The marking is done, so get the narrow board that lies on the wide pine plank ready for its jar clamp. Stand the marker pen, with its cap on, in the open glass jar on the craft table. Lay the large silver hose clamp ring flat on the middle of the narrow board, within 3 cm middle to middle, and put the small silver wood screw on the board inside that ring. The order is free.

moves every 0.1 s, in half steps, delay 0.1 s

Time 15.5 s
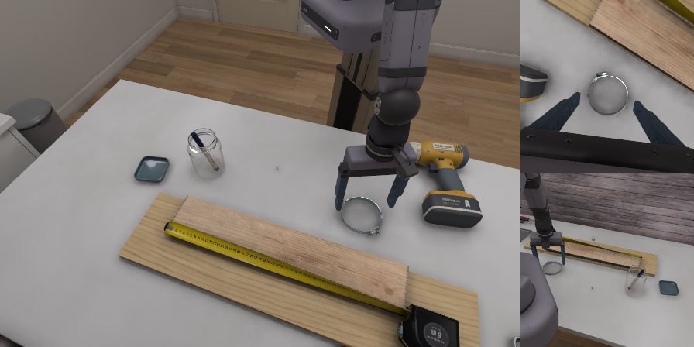C553 R554657342501599489400501496113e553526396

R500524490
R499532487500500500497
R498532492
R501524496
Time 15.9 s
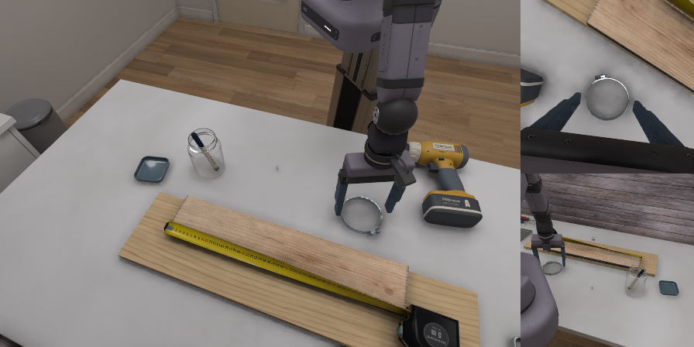C553 R554664340501599490400501496110e553532394

R501516498
R501510498
hold
hold
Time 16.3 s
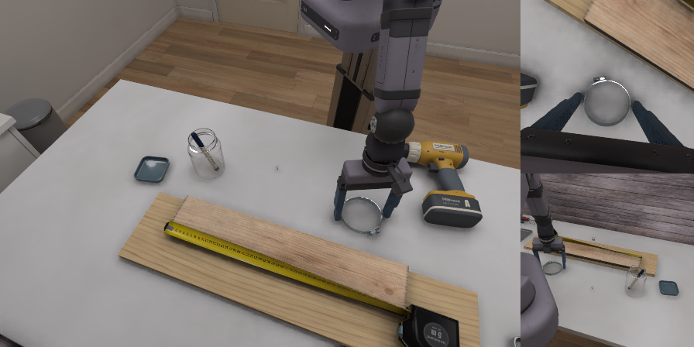C553 R554666339501599490400501496110e553534393

R500500500500500500494
hold
R500500500500500500494
hold
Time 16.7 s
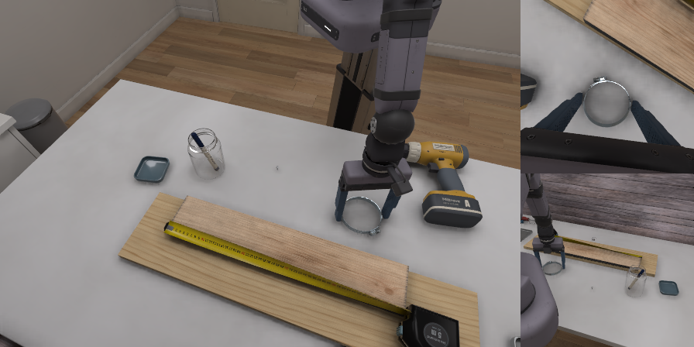C553 R554666339501599490400501496099e553534393

R499500502500500500494
hold
R500500500500500500494
hold
